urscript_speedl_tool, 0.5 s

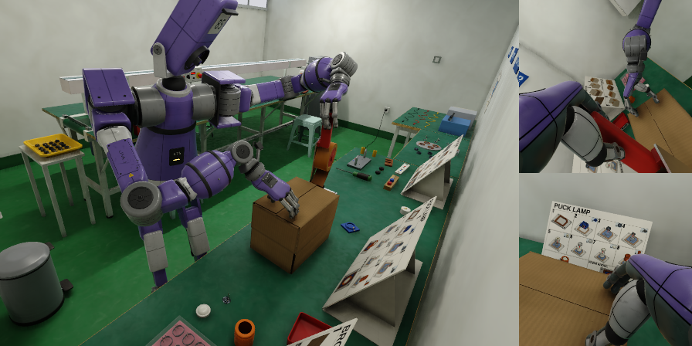R 119 510 776, 32 90 28, 76 -7 -64, 73, tips 15 3 124, 21 91 126, 4 92 125, -11 93 121. L 249 287 925, 10 96 -26, 55 16 82, 20, tips 21 -18 125, 20 -54 124, 8 -53 125, -12 -46 119. Base. Camera 1522, 4 46 89, 100 -8 0

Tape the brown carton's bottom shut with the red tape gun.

speedl(in_tool([0.000, 0.000, 0.000, 0.00, 0.00, 0.00]), a=5) # right
rq_move(59) # right
set_thumb([0.000, 0.000, 0.000]) # right
set_index([0.000, 0.000, 0.000]) # right
set_middle([0.000, 0.000, 0.000]) # right
set_ring([0.000, 0.000, 0.000]) # right
speedl(in_tool([0.009, -0.069, 0.006, -0.34, 0.01, 0.13]), a=5) # left
rq_move(243) # left
set_thumb([-0.003, 0.003, 0.002]) # left
set_index([0.001, -0.002, 0.002]) # left
set_middle([-0.001, -0.002, 0.002]) # left
set_ring([0.000, 0.002, 0.000]) # left
set_base([0.000, 0.000, 0.000])
